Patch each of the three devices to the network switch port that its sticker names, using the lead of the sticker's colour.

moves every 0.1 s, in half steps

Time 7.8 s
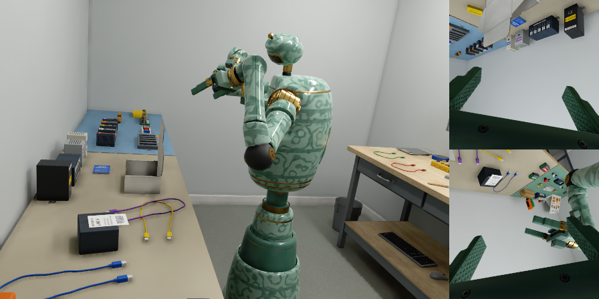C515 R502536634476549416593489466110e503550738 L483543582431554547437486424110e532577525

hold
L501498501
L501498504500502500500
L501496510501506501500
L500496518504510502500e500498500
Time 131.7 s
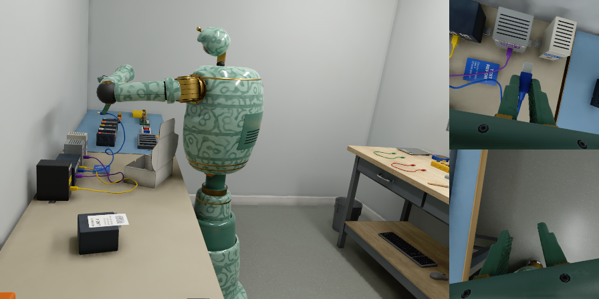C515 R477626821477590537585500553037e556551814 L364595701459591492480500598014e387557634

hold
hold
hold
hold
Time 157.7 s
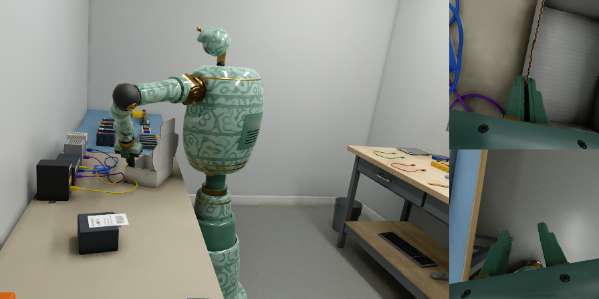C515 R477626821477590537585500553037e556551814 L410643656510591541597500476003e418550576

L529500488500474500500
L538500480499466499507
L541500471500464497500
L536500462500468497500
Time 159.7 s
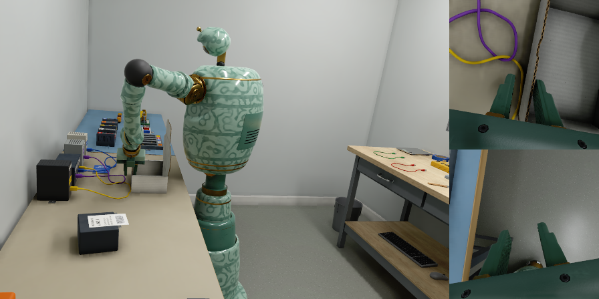C515 R477626821477590537585500553037e556551814 L415641627492590542598500519026e428529572

L506444473500500500509
L506428465
L504420462500500500517
L499418463
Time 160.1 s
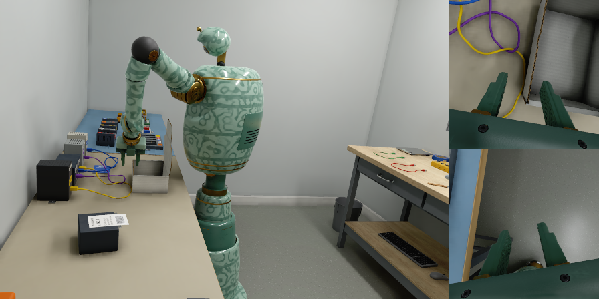C515 R477626821477590537585500553037e556551814 L415628621492591541598500519044e432510577

L498428467500500500506
L497444473
L498464480
L499484490
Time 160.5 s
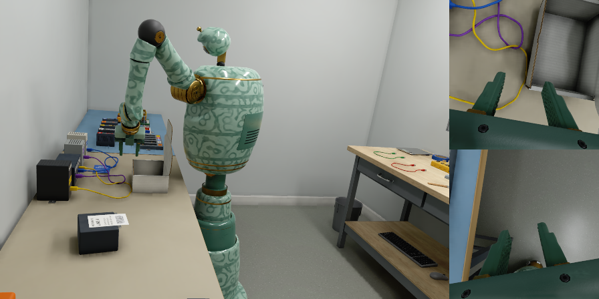C515 R477626821477590537585500553037e556551814 L414616615492591541598500519050e434496587

hold
hold
hold
hold
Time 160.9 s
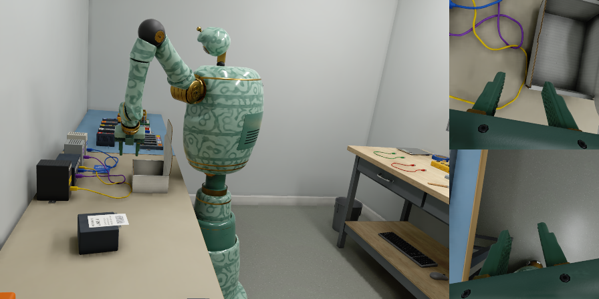C515 R477626821477590537585500553037e556551814 L414616615492591541598500519050e435495587

hold
hold
hold
hold
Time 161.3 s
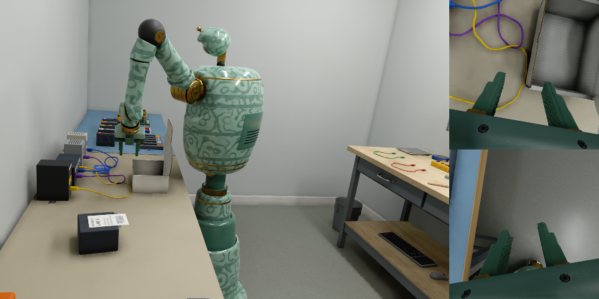C515 R477626821477590537585500553037e556551814 L414616615492591541598500519050e435495587

done
